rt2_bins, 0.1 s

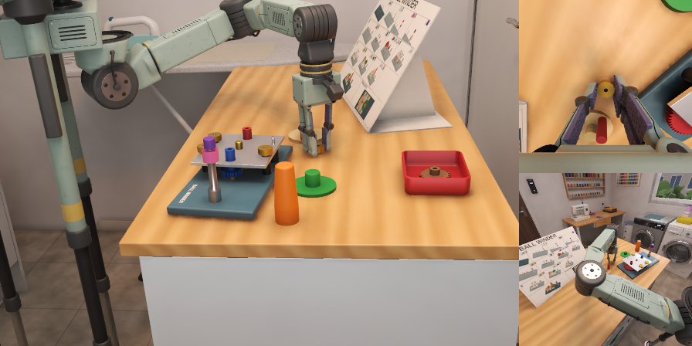R 629 -300 22, 0 0 -100, -98 -19 0, 26. Base. Camera 253 -1428 473, 20 90 -40, 97 -24 -6

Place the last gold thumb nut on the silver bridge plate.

0 128 128 129 128 128 131 215 128 128 128
